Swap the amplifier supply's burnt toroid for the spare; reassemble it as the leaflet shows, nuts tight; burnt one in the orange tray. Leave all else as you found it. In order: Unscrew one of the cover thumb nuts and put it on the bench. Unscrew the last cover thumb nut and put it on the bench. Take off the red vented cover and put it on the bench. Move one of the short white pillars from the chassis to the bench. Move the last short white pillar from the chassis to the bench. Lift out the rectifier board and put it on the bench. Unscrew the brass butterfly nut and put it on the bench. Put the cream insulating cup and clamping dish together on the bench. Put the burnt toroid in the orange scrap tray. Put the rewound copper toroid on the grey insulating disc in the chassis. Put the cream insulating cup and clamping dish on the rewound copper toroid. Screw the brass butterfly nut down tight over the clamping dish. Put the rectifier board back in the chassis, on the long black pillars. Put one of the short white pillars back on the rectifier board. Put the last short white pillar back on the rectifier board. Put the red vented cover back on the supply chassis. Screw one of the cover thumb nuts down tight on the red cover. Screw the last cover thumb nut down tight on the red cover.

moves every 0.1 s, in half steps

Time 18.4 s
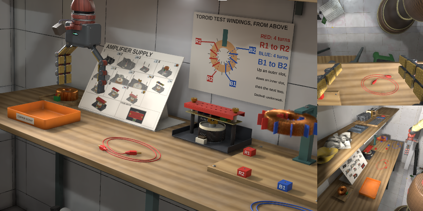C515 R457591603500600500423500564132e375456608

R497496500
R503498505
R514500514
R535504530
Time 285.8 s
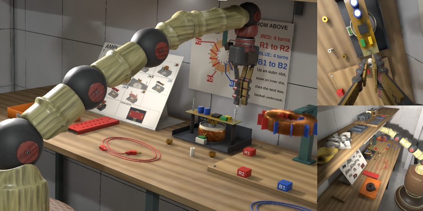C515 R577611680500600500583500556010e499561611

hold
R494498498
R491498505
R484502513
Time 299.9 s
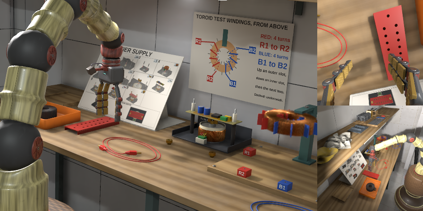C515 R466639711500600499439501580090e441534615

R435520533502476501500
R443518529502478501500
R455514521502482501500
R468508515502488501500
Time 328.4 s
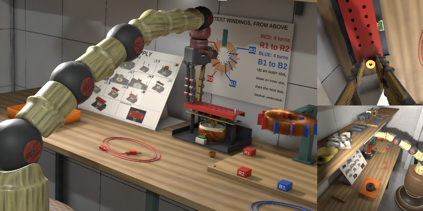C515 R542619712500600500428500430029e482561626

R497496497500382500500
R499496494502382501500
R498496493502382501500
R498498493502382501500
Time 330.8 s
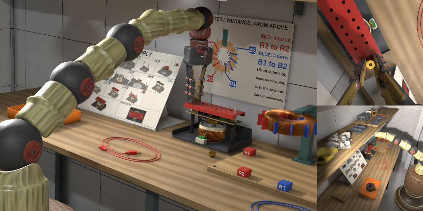C515 R542619712499600500408499461019e482561626

R498496496501618498500
R498496496501618498500
R500496497500618500500
R500496497500618500500
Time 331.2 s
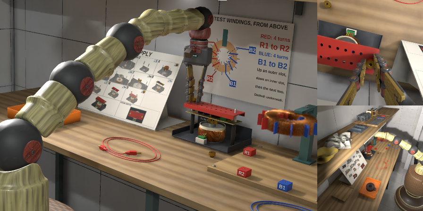C515 R542619712499600500409499542019e482561626

R500496497498618499500
R500496497500618497500
R500496497500620497500
R500496497501620498500
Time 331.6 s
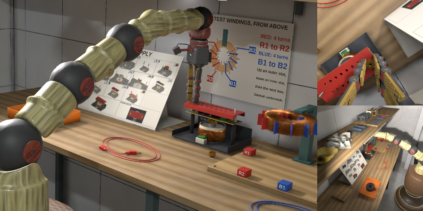C515 R542619712499600500482500598019e482561626

R500496497501618498500
R500496497500618497500
R500496497500618497500
R500496497500618497500
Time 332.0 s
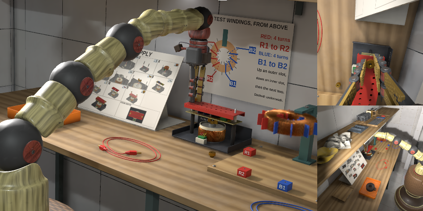C515 R541619712500600500560501580019e482561626

R500496497501618498500
R500496497501618498500
R498496496501618498500
R498496496501614498510
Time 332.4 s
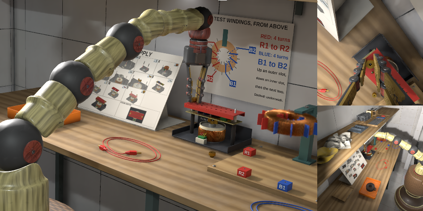C515 R541619712499600500600501509019e481561626

R498496496498588499500
R498496496498556499500
R498496496501528498500
R499496494
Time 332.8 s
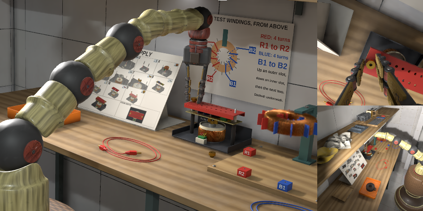C515 R541619713500600500596500473029e481561626

hold
hold
hold
hold
hold
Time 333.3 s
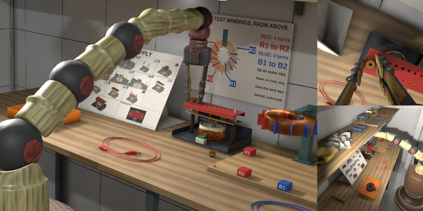C515 R541619712500600500596500473029e481560626

R499496494500454500500
R499496494500406500500
R499498494500382500500
R498498493500382500500
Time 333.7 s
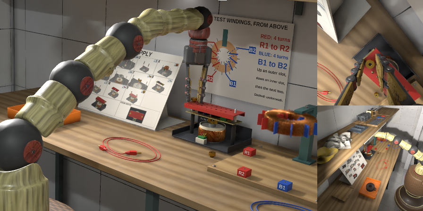C515 R542619712500600500597500524029e481560626

R498498493500382500500
R499496494502382501500
R501496496502382501500
R501496496500382500500
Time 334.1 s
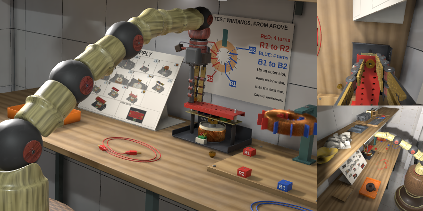C515 R542619712500600500547500588029e481560626

R498496496500382500500
R498496496500382500500
R499498494500382500500
R499498494500382500500
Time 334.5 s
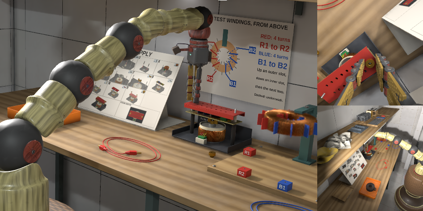C515 R542618712500600500476500597029e481560626

R499498494500382500500
R498496496500382500500
R498498496500382500500
R498498496500382500500
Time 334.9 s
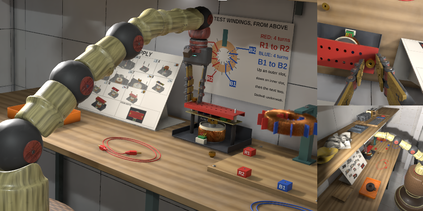C515 R542619712500600500412500547029e481560626

R499498494500380500500
R499498494500380500500
R498496496500382500500
R498496496500382500500
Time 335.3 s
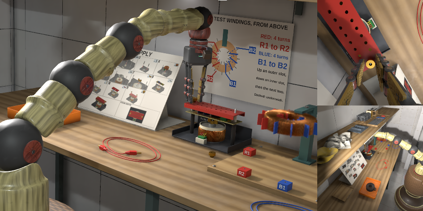C515 R542619712500600500410500456029e481560626

R498496496500382500500
R498498496499382502500
R498498496500382503500
R498498496502382501500
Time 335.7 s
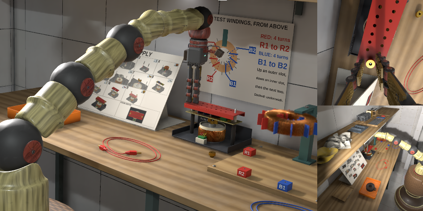C515 R542619712500600499463499407029e482562627

R498496496503382500500
R497494495501386498481
R497498495500412500500
R499498494500444500500
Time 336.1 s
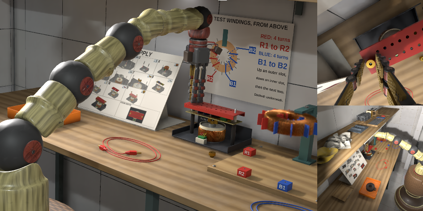C515 R541618713500600500547500411029e481561626

R499498494500474500500
hold
hold
hold
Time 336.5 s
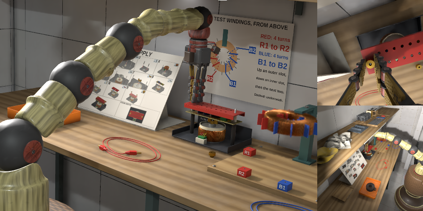C515 R542619712500600500556500417020e481560626

R498498496
hold
hold
R498498496500546500500
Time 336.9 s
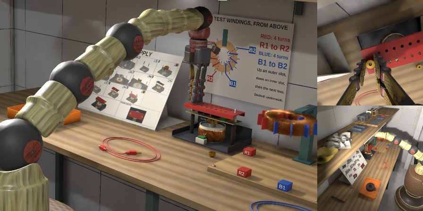C515 R542619712500600500556500417019e481561626

R498498496500592500500
R498498496500616500500
R498498496500618500500
R498498496500620500500
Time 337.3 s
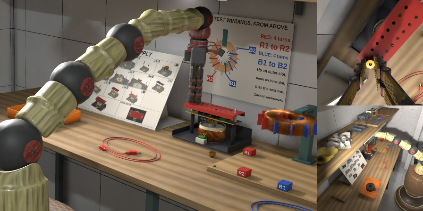C515 R542619712500600500488500401019e482561626

R498498496500620500500
R498498496500620500500
R498498496500620500500
R498498496500620500500
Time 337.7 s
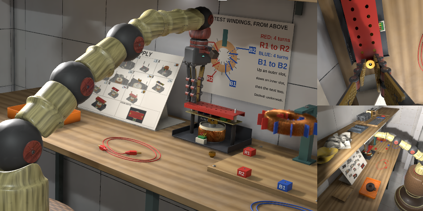C515 R542619712499600500418500443019e482561626

R498498496498618499500
R498498496498618499500
R498498496500620500500
R498498496501620498500
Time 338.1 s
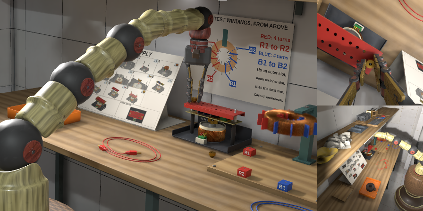C515 R542619712499600500403499522019e482561626

R500498497501620498500
R500498497501618498500
R500498497500618497500
R500498497500618497500
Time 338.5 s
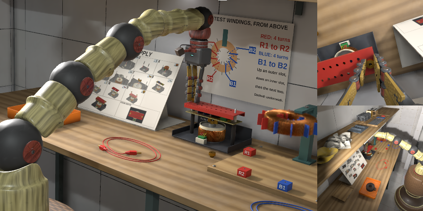C515 R542619712499600500452500588019e482561626

R500498497500618497500
R500498497500618500500
R500498497500618500500
R500498497501620498500
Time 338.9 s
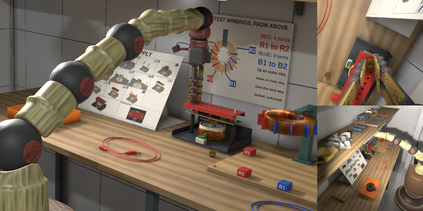C515 R541619712499600500522500597019e482561626

R500498497500620497500
R500498497498618499500
R498498496500618500500
R498498496501618498500
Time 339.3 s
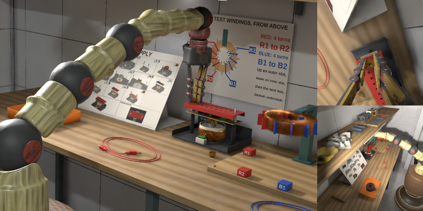C515 R541619712500600500592500539019e481561626

R498498496500614500510
R498498496500588500500
R499498494500556500500
R499498494500526500500
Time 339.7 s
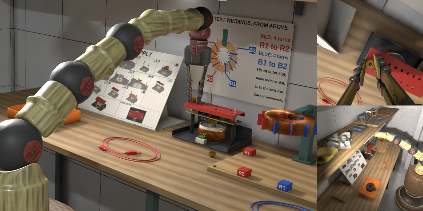C515 R541619712499600500597501477021e482561626

hold
R498496496501502498500
hold
hold
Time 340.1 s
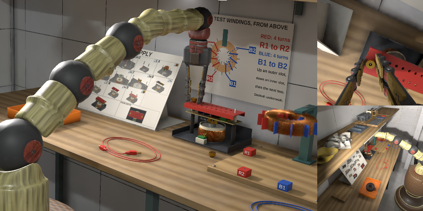C515 R541619712500600500596500473029e481560626

hold
hold
R499496494500452500500
R499496494500406500500
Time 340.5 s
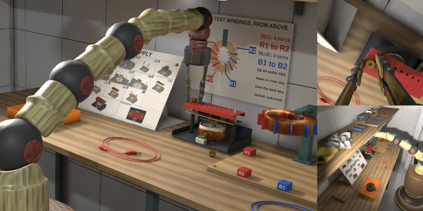C515 R541619712500600500600500494029e481560626

R499496494500384500500
R499498494500382500500
R498498493500382500500
R498496493502382501500
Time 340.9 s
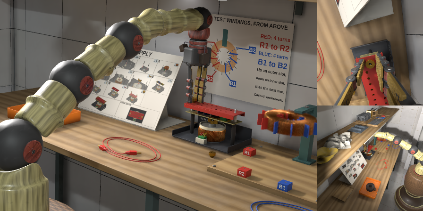C515 R541619712500600500572500569029e481560626

R499496494502382501500
R501496496500382500500
R500498497500382500500
R498496496500382500500
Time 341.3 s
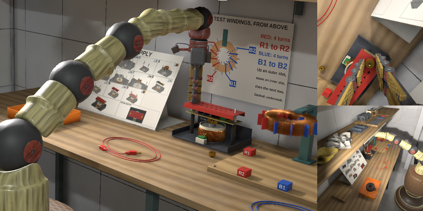C515 R542619712500600500497500600029e481560626

R499498494500382500500
R499496494500382500500
R499498494500380500500
R499498494500380500500
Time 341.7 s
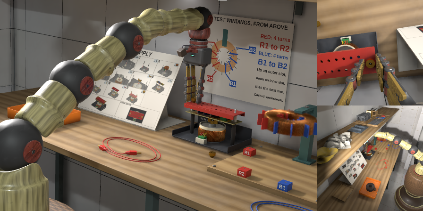C515 R542619712500600500430500572029e481560626

R498498496500382500500
R500496497500382500500
R500496497500382500500
R498498496499382502500
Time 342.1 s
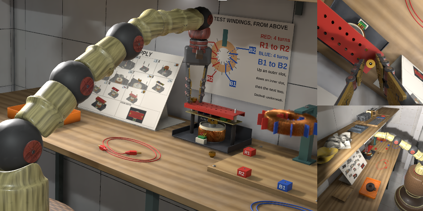C515 R542619712500600500401500486029e481560626

R498498496499382502500
R498498496502382501500
R498496496502382501500
R498496493502382501500
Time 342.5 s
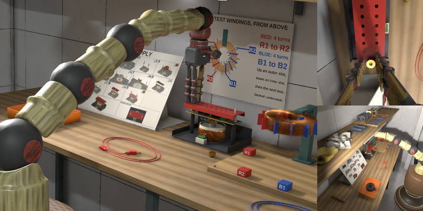C515 R542619712500600500444499417029e482561626

R497498495500382500500
R498496496501382498500
R497496495502382501500
R498496493502386501481
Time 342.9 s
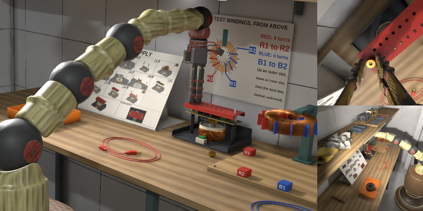C515 R542619712500600500524500403029e481561626

R499498494500412500500
R498496496500444500500
R498498496500474500500
hold
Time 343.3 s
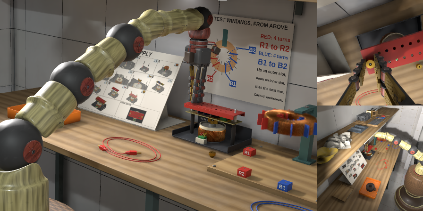C515 R542619712500600500556500417020e482561627

hold
hold
hold
hold
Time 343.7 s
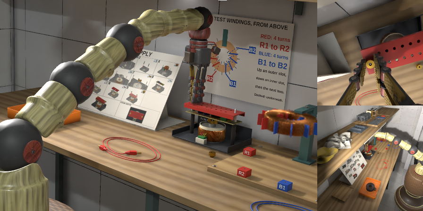C515 R542619712500600500556500417019e482561626

R498498496500546500500
R498498496500592500500
R498498496501616498500
R498498496501618498500
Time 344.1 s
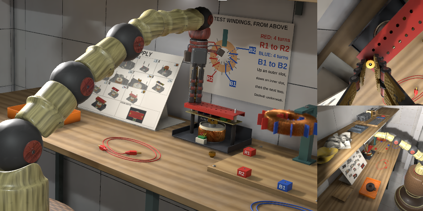C515 R542619712500600500498500400019e482561626

R498498496500618500500
R498498496500618500500
R498498496500618500500
R498498496500618500500
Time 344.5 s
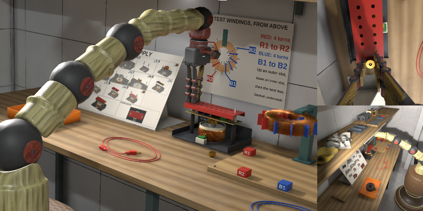C515 R542619712500600500425500434019e482561626

R498498496500620500500
R498498496500620500500
R498498496500618500500
R498498496500618500500
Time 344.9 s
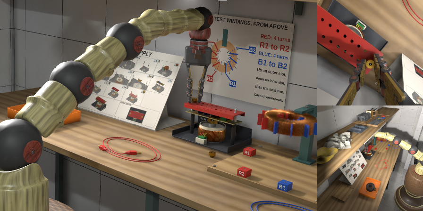C515 R542619712500600500401500512019e482561626

R498496496500618500500
R500496497498618499500
R498496496498618499500
R498496496500618497500
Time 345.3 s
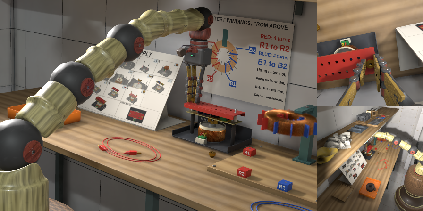C515 R542619712499600500443500582019e482561626

R498496496501618498500
R498496496501620498500
R498496496501620498500
R498496496500620500500
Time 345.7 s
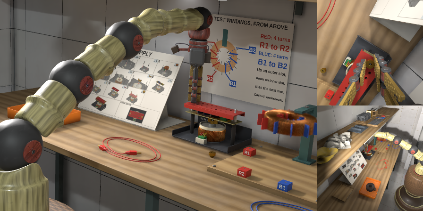C515 R541619712500600500512500599019e481560626

R499496494500620500500
R499496494500622500500
R499496494498622499500
R498496496500620500500
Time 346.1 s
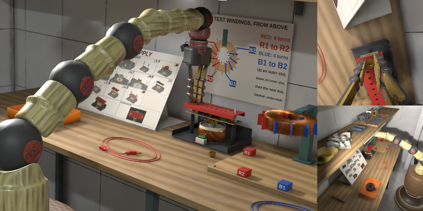C515 R541619712500600500587500549019e481560626

R498498499500620500500
R498498496500616500500
R498498496500590500500
R498498496501558498500
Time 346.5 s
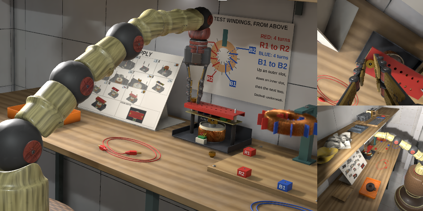C515 R541619712500600500598500481019e481560626

R500498497500530500500
hold
hold
hold
R498496496501500498510
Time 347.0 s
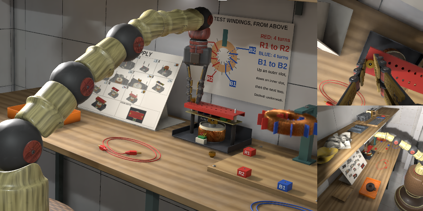C515 R541619712499600500596500473019e482561627

hold
hold
hold
hold
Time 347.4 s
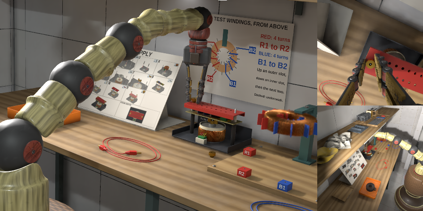C515 R541619712500600500596500473027e481560626

R499498494
R499494494
R499488494
R499476494
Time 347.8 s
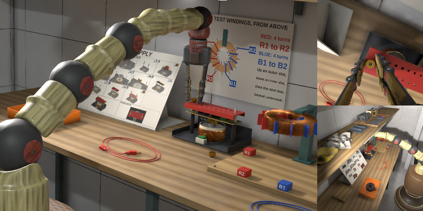C515 R541618712500600500596500473029e481560626

R499466494
R498464493
R498472493
R505486491500500500511
